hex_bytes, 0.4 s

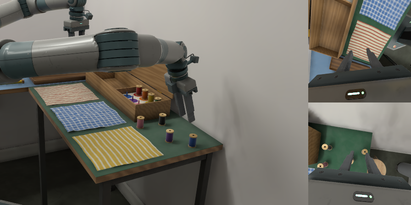R 161 503 1156, 29 94 18, 53 0 -85, 46. L -340 427 1622, 0 100 0, -48 0 -88, 54. Base. Camera 1382, 3 37 93, 100 -8 0

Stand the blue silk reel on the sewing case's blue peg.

7C690D990800800800A47800800800800800800933800800800
